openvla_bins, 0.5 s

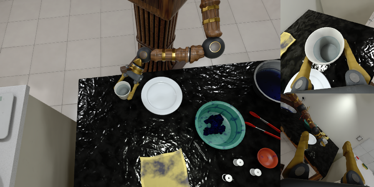R -203 -470 783, 56 78 -28, -78 37 -50, 100. L -84 -8 891, -50 82 29, -78 -57 27, 73. Camera 958, -5 -37 -93

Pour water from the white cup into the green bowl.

128 128 128 128 128 128 255 215 152 102 125 114 92 184
